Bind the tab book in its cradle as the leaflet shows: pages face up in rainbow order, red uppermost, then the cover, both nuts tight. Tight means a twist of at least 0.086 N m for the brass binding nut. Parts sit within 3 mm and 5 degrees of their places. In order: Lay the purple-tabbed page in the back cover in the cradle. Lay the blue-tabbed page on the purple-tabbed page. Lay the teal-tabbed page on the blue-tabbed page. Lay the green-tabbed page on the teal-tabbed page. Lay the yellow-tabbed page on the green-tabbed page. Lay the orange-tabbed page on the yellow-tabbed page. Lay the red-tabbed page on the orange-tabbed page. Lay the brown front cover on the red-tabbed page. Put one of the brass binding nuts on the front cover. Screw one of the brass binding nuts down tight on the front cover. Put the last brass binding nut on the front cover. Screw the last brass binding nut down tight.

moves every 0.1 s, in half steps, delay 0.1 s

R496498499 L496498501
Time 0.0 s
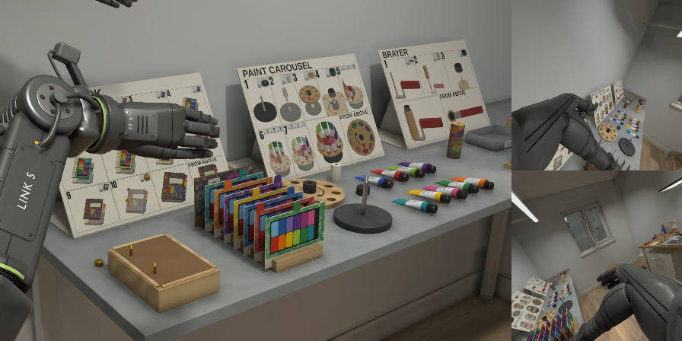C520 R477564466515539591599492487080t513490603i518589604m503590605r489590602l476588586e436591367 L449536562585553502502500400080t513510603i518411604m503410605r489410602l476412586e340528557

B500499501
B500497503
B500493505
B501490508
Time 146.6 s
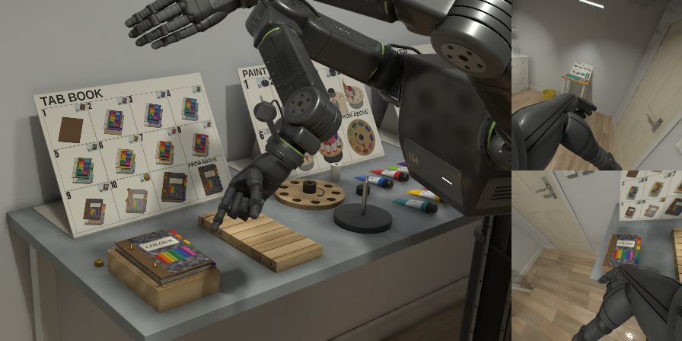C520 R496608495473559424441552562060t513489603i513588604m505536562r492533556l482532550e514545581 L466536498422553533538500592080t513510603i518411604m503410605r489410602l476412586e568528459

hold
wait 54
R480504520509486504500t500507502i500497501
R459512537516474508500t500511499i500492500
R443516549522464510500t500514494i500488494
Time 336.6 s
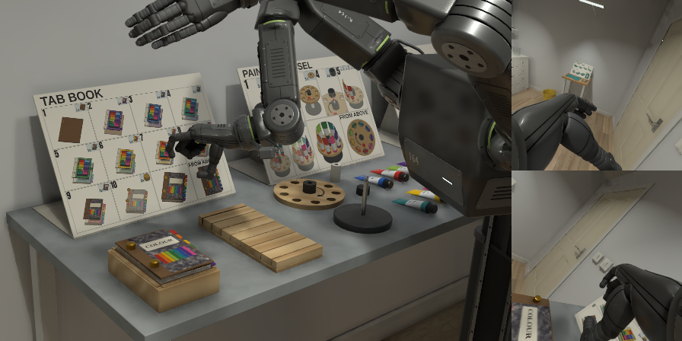C520 R472611556443582499418443499033t512508592i513570592m505537562r492534555l482533550e518534608 L466536498422553533538500592080t513510603i518411604m503410605r489410602l476412586e568528460

hold
hold
hold
hold
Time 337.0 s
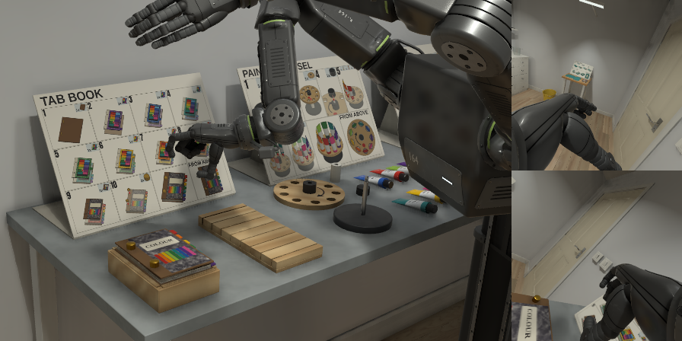C520 R472611556443582499418443499033t512508592i513570592m505537562r492534555l482533550e518534608 L466536498422553533538500592080t513510603i518411604m503410605r489410602l476412586e568527460

hold
hold
hold
hold
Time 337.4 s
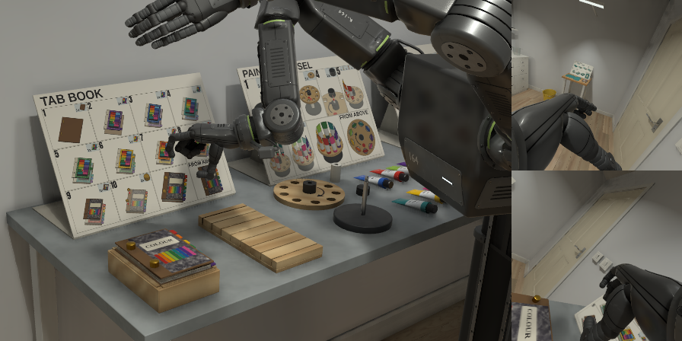C520 R472611556443582499418443499033t512508592i513570592m505537562r492534555l482533550e518534608 L466536498422553533538500592080t513510603i518411604m503410605r489410602l476412586e568527460

done
